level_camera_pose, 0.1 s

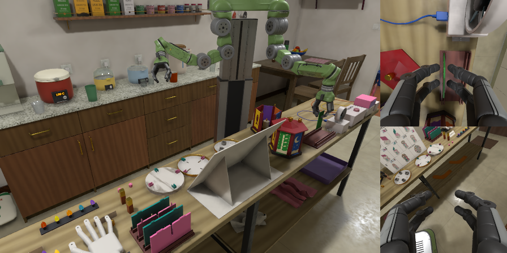R -176 424 1461, 5 71 -70, -98 15 9, 45, tips 18 -30 147, 18 30 147, -18 30 147, -18 -30 147. L 775 594 1301, 3 100 -3, 63 -4 -78, 14, tips 18 15 147, 18 -15 146, -18 -15 147, -18 15 146. Base. Camera 709, 0 46 89, 100 0 0
R456606615505571430402515509045t500500500i500500500m500500500r500500500 L694649575503600497563496422014t500500500i500500500m500500500r500500500 B500500500

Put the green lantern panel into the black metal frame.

R456606615505571429402515509045t500499500 L694649575503600497563496422015i500499501
